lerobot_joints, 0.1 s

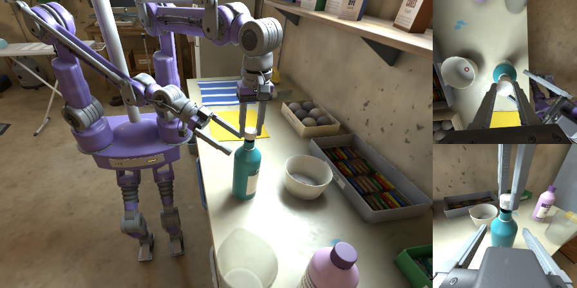R joints -58 8 119 -15 20 9, 322 361 194, 52 75 -41, 82 -57 0, 80. L joints 33 0 80 4 83 146, 349 399 247, 0 0 -100, -2 -100 0, 35. Torso joints 285. Camera 842 223 596, -79 13 -61, 16 99 0
{"right_j1.pos": -57.8, "right_j2.pos": 8.1, "right_j3.pos": 119.1, "right_j4.pos": -14.5, "right_j5.pos": 20.1, "right_j6.pos": 8.5, "right_grip.pos": 100, "left_j1.pos": 32.5, "left_j2.pos": 0.4, "left_j3.pos": 79.9, "left_j4.pos": 4.3, "left_j5.pos": 83.1, "left_j6.pos": 146.1, "left_grip.pos": 43, "t1.pos": 285.2}

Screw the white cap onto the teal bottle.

{"right_j1.pos": -57.5, "right_j2.pos": 13.2, "right_j3.pos": 119.6, "right_j4.pos": -13.8, "right_j5.pos": 20.0, "right_j6.pos": 7.8, "right_grip.pos": 100, "left_j1.pos": 32.5, "left_j2.pos": 0.3, "left_j3.pos": 79.9, "left_j4.pos": 4.3, "left_j5.pos": 83.1, "left_j6.pos": 146.1, "left_grip.pos": 25, "t1.pos": 285.2}
